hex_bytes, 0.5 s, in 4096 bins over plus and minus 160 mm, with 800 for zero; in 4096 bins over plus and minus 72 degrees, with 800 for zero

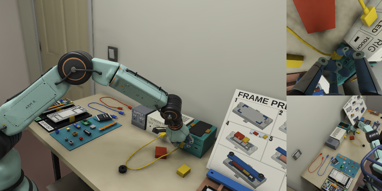R 199 515 721, 32 88 34, 58 -47 67, 26, tips 0 28 103, 16 5 144, -17 6 144. Base. Camera 565, 2 37 93, 100 -6 0

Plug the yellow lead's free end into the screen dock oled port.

803882853800800800EBE800800800800800800800800800800800800
